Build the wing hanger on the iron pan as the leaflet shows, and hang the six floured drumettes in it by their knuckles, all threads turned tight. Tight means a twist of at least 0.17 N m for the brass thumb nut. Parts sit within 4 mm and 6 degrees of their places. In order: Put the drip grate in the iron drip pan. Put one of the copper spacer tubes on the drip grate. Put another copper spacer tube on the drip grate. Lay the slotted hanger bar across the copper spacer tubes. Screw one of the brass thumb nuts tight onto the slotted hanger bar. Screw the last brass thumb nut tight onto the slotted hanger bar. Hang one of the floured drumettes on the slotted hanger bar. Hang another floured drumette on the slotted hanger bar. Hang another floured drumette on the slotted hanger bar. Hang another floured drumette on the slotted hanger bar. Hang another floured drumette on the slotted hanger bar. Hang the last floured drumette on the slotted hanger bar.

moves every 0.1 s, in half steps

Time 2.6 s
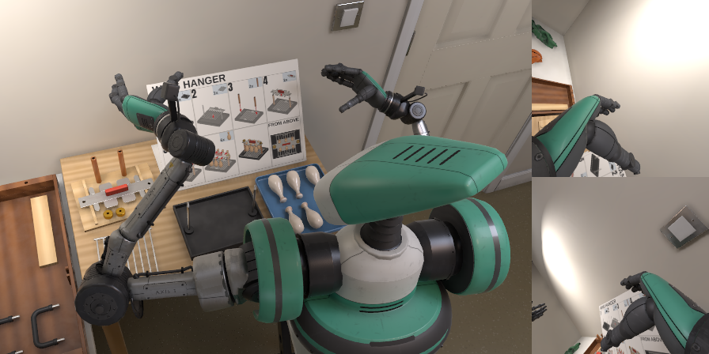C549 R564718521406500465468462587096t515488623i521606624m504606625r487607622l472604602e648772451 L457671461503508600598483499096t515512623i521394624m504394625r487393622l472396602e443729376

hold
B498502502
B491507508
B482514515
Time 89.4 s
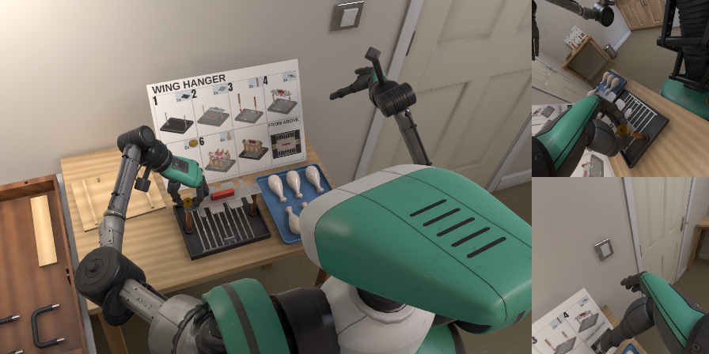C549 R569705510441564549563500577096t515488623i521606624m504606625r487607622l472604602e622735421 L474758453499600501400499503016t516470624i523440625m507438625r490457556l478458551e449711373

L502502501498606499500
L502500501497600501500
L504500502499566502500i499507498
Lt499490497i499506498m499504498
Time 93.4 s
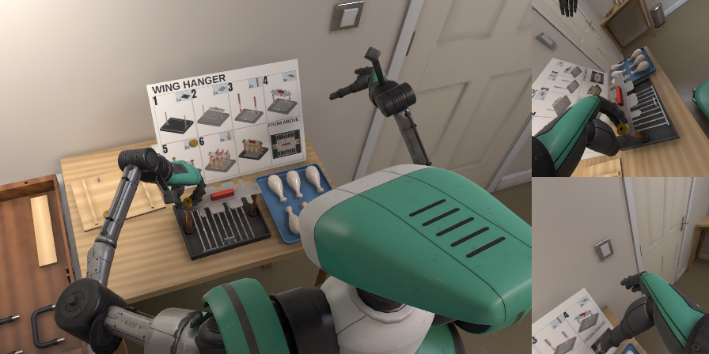C549 R569705510441564549563500577096t515488623i521606624m504606625r487607622l472604602e622735421 L474758453499600500413499451016t516469624i524438625m507437625r491459558l479459552e443716360

L502500501498622499500
L503500499498624499500e562460608
L504500500500622500500m499507498r500499499
L504498500500618500500
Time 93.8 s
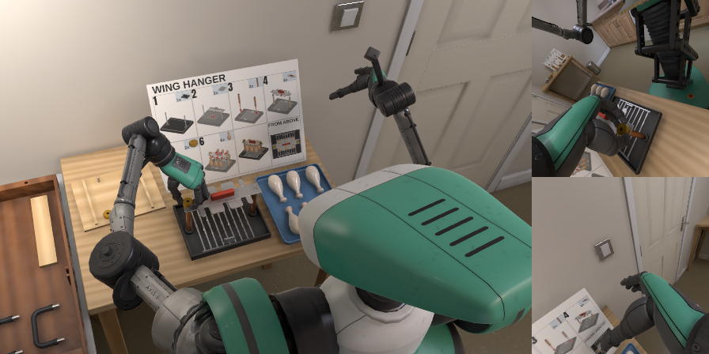C549 R569705510441564549563500577096t515488623i521606624m504606625r487607622l472604602e622735421 L474758453499600501405499531016t516469624i524438625m506437625r490458557l478459551e454710380

L504498500498584499500
L504498500498542499500
Lt498487496i499504499m500505498r500499499
L504498497
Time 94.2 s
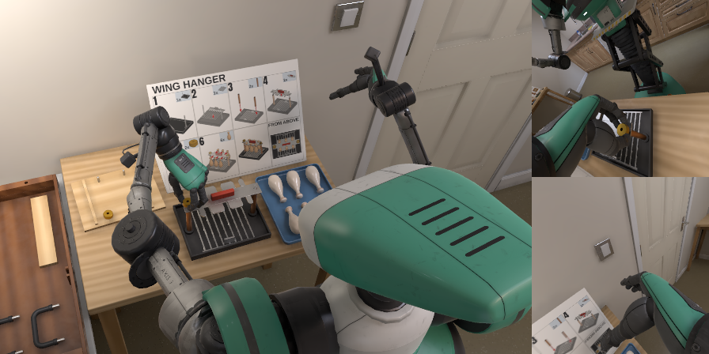C549 R569705510441564549563500577096t515488623i521606624m504606625r487607622l472604602e622735421 L473758453500600501417500556016t516470624i524438625m506438625r490457556l478459551e462705389

hold
hold
L504498500500498500500t499492498i500502500m500503499
L504498500500488500500t500499500i500501500m500501500
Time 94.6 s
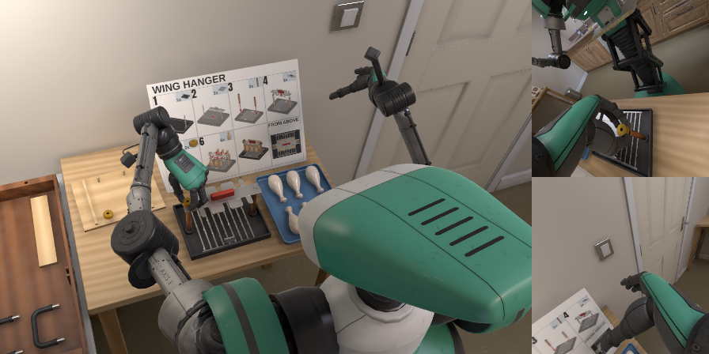C549 R569705510441564549563500577096t515488623i521606624m504606625r487607622l472604602e622735421 L474758453500600501417499555017t516470624i524438625m506437625r490457556l478459551e462705389

L504500500500450500500t500501500i500499500m500499500
L504500500500410500500t500501500i500498500m500498500e431532429
L500500500499386497500t500501500i500497500m500497500
L498498499501380498500t500501500i500497500m500497500
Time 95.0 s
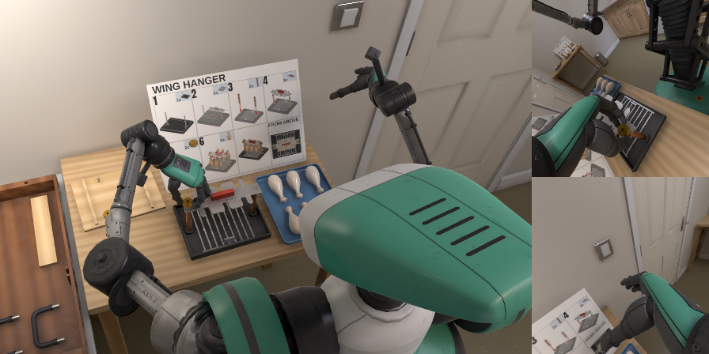C549 R569705510440564549563500577096t515488623i521606624m504606625r487607622l472604602e622735421 L474758454499600500400499497023t515473625i524436625m506435625r490457556l478459551e452710377

L498498499501378498500t501502500i500498500
L501498498501380498500m500498500r500500501
L501498498501384498500t500501499i500499500r500501502l500501504e454500412
L501500498503388499500i500498500r500502506l500501503
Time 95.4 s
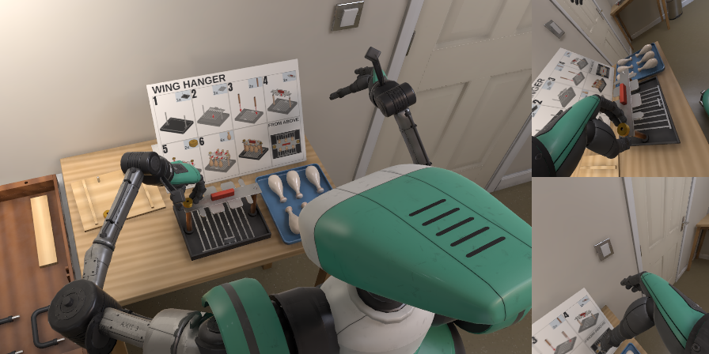C549 R569705510440564549563500577096t515488623i521606624m504606625r487607622l472604602e622735421 L474758453499600499433498425026t516474624i524434625m506433625r490458557l478459553e441714358

L502500501503390499500t499500500r500501504l500502506e493526451
L502500501501388498500r500503504l501501504e513546471
L500500500501384498500r500502504l501501504
L500498500500380500500
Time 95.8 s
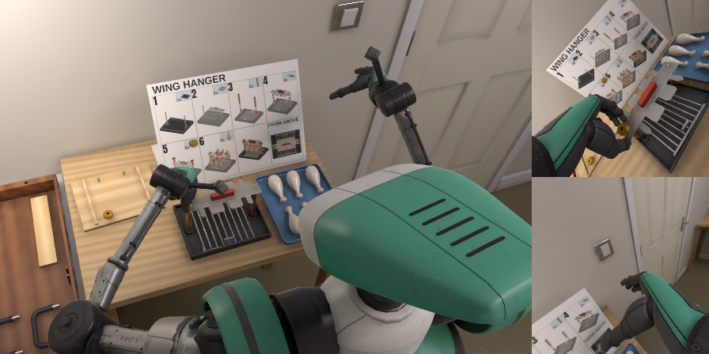C549 R569705510440564549563500577096t515488623i521606624m504606625r487607622l472604602e622735421 L474758453500600500504499400027t515475625i524433625m506433625r490461563l479461558e441720351

L500500500500380500500
L500500500500378500500t500498500m500501500r500499502l500500501
L500500500499378502500t500494500i500504500m500505500e559526577
L502500501499380502500
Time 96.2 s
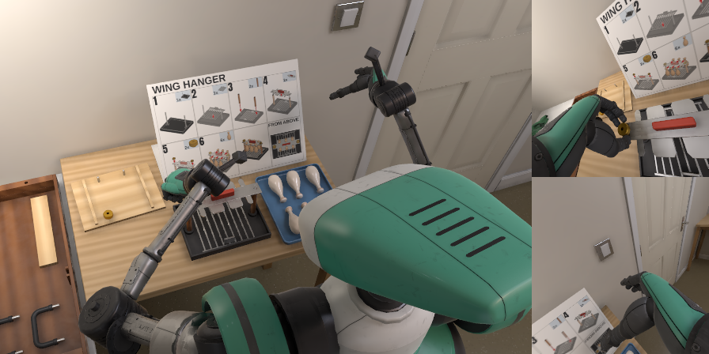C549 R569705510441564549563500577096t515488623i521606624m504606625r487607622l472604602e622735421 L474758453501600501577500436022t515472625i524434625m506435625r490460566l479461560e450727362

L501500498497412501500t500495500i500504500m500504500
L503500499497460501500t501497499i500499500m501500500
L498500499497524501500t501494498i499501499m500503498r500500499l500500499
L498500499499578502500t501489496i499504498m500506497r500500497l501500497e447480451
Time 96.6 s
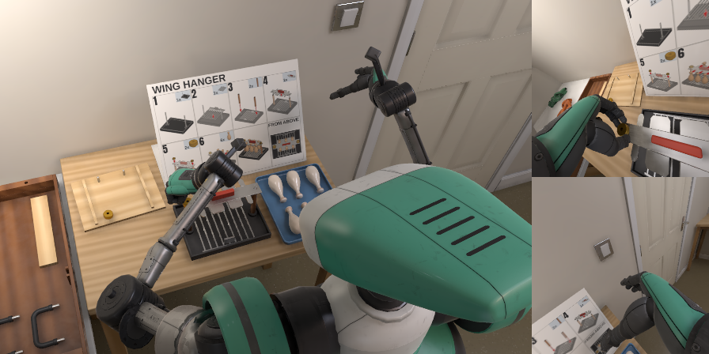C549 R569705510440564549563500577096t515488623i521606624m504606625r487607622l472604602e622735421 L474758454501600500585500447019t516470624i523436624m506437625r490460565l478461559e456728368

L496500498499610502500t501486496i499505499m500508497
L498500499499620502500m500506498r500500497
L498500499500620500500t498487496r500500497l501500497
L498500499500620500500
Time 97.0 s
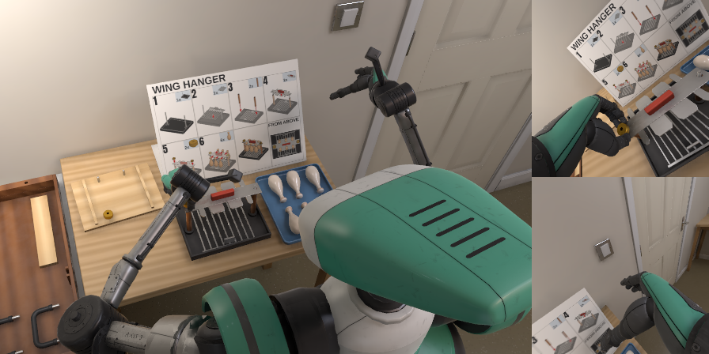C549 R569705510440564549563500577096t515488623i521606624m504606625r487607622l472604602e622735421 L474758453499600499520500402017t517469624i523437625m506437625r491460561l479461556e444722355

L498500499500618500500i500504499r500500497e467458473
L497500501501616498500t498488497r500500497l500500498
L497500501499612497500
L499500502499610497500
